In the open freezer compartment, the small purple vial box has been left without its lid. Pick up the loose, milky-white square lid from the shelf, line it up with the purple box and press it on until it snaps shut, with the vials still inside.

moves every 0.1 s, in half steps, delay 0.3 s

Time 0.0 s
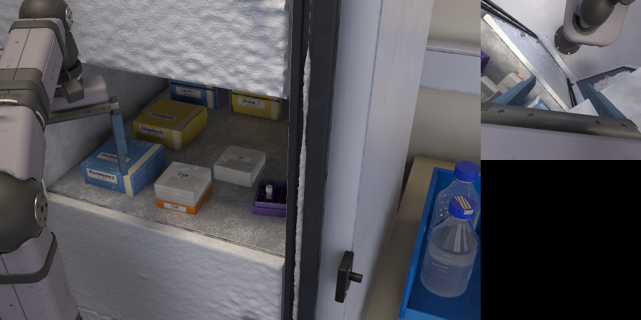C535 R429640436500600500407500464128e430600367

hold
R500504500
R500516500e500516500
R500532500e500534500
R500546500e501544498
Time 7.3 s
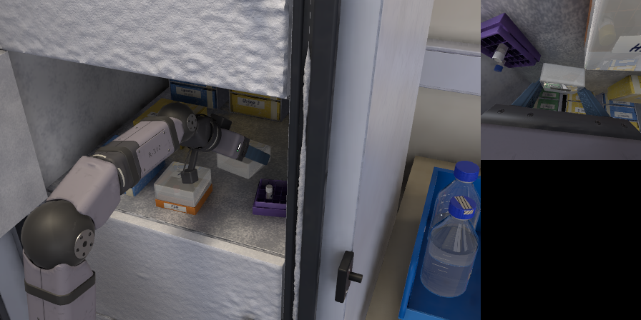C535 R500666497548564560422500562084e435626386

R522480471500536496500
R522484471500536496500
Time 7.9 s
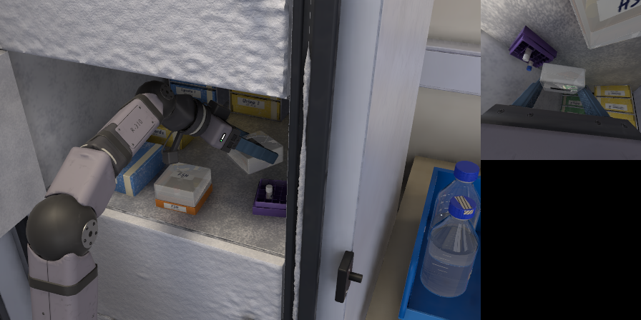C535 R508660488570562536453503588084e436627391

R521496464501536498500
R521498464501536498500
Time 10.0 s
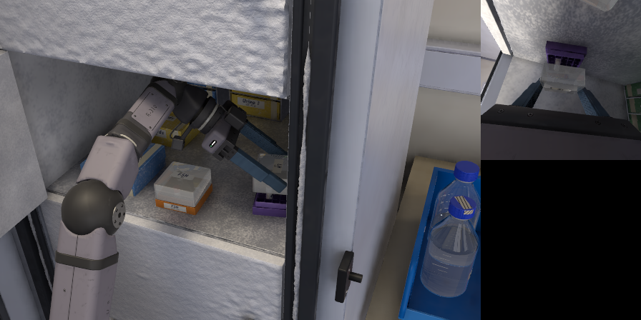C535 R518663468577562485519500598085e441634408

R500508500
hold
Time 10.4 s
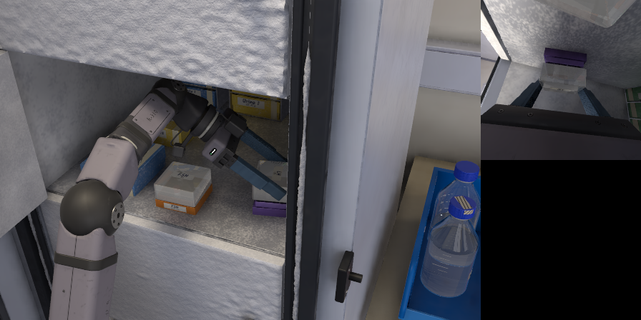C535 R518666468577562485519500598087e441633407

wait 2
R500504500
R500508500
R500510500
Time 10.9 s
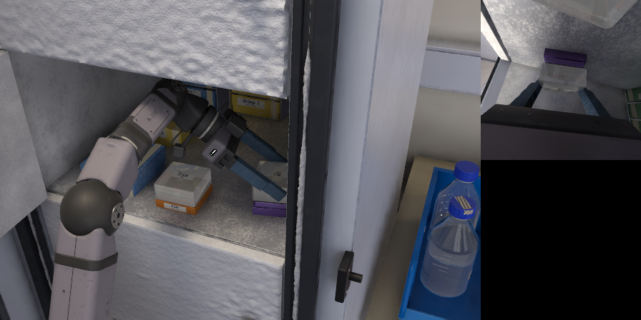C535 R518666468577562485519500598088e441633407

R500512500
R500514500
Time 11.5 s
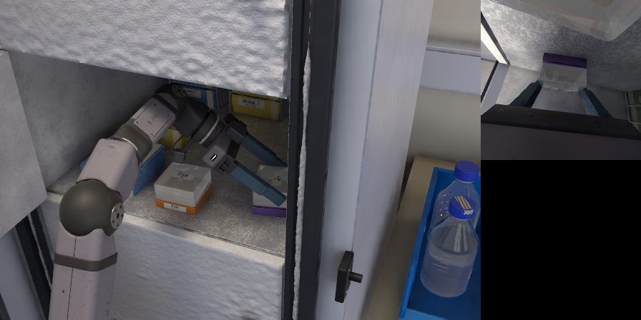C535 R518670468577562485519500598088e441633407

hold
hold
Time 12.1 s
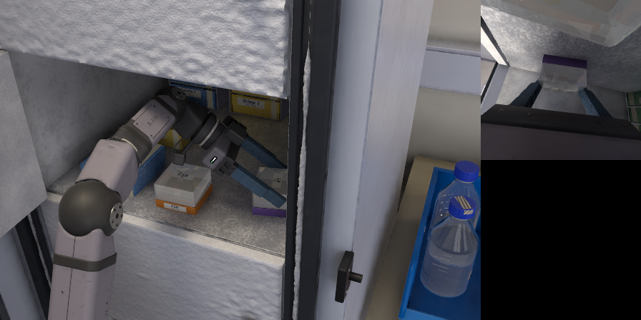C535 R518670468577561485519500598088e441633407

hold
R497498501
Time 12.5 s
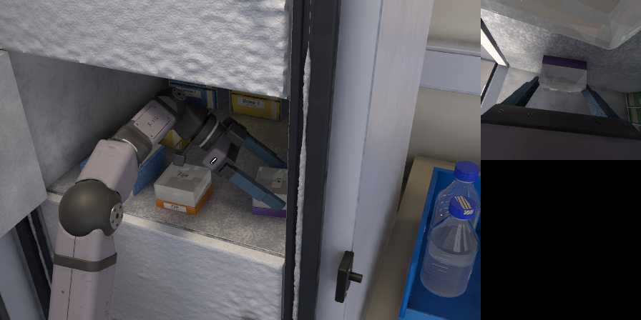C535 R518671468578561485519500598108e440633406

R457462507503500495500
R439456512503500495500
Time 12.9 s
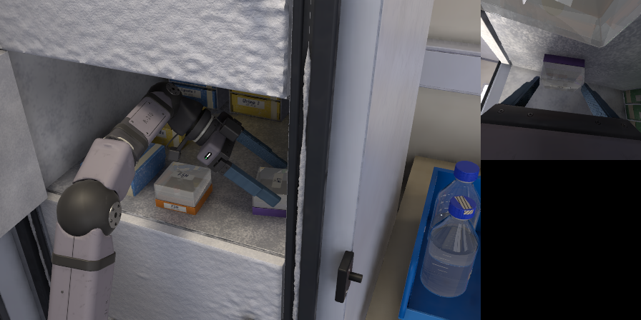C535 R513666469579560486519498598108e439633406

R414478515497502497500
R422484512496500498500
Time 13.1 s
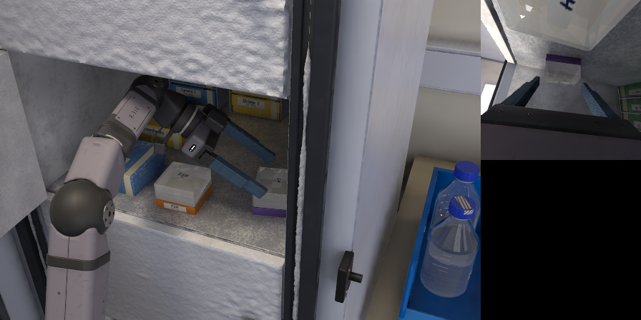C535 R505661471580559486519498598108e436633407

R439490507496498498500
R457494507
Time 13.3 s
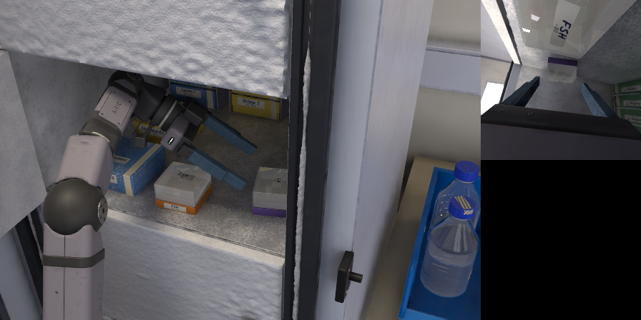C535 R495659473581557485519498598108e433633409

R479498503
R493500501
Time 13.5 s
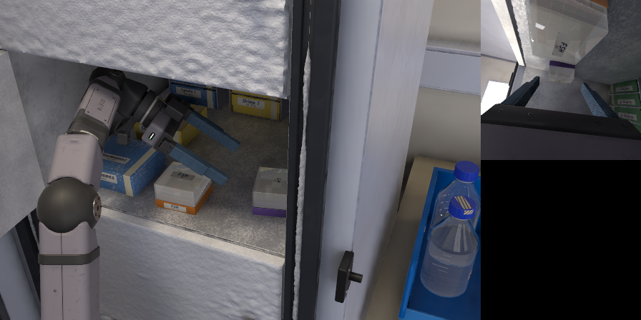C535 R488657473581557485518499598108e430634410

hold
hold
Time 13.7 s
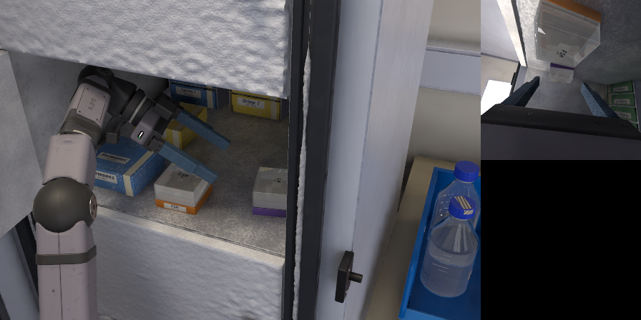C535 R485657474581557485518499598108e430634410

hold
hold
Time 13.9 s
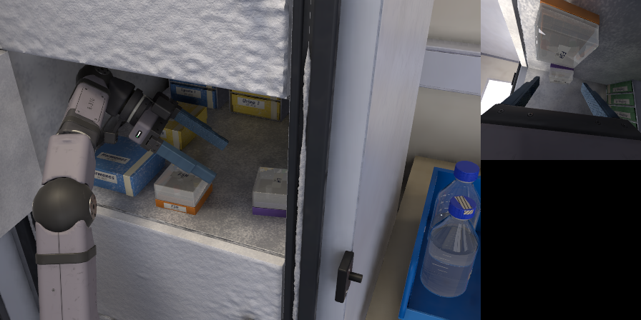C535 R485657474581557485518499598108e429634411

hold
hold
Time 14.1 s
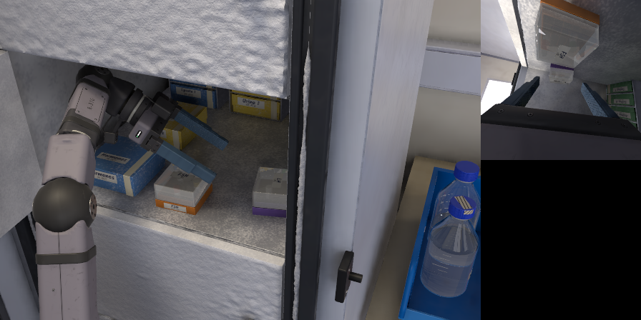C535 R485657474581557485518500598108e429634411

hold
hold
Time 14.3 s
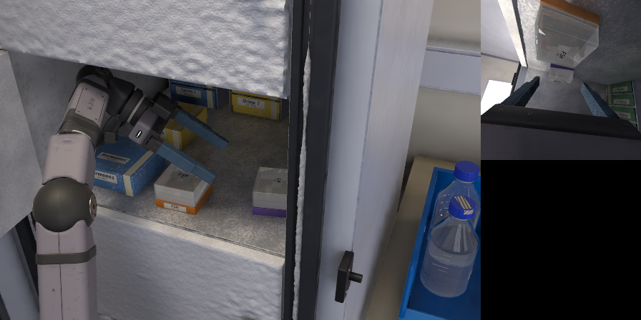C535 R485657474581557485518500598108e429634411

hold
hold
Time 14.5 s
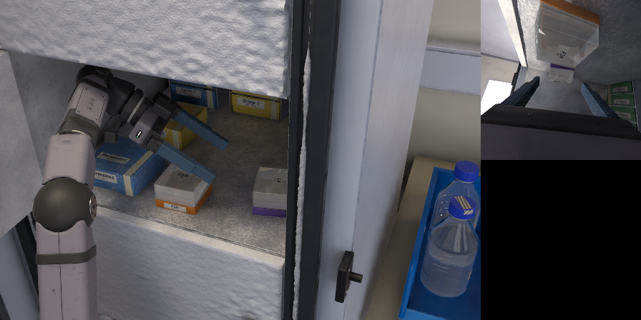C535 R485657474581557485518500598108e429634411

done
